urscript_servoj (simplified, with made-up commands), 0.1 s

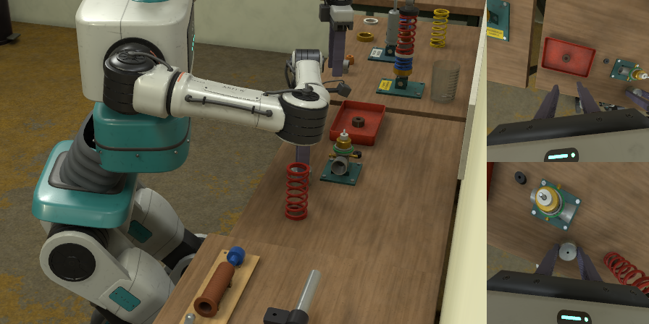R joints 82 13 -93 101 -98 86 -92, 384 7 31, 0 0 -100, 0 -100 0, 46. L joints 91 53 -79 96 92 -102 48, 480 290 165, 0 0 -100, 8 -100 0, 46. Torso joints 218. Base. Camera 249 -1573 932, 0 87 -49, 100 0 0
right: servoj([1.4383, 0.2302, -1.6262, 1.7549, -1.7118, 1.5078, -1.6108])
right: rq_move(163)
left: servoj([1.5902, 0.9236, -1.3718, 1.6722, 1.6073, -1.7816, 0.8321])
left: rq_move(164)
set_torso([0.218])
set_base([0.000, 0.000, 0.0000])

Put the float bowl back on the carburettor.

right: servoj([1.4432, 0.2306, -1.6219, 1.7569, -1.7064, 1.5126, -1.6099])
right: rq_move(172)
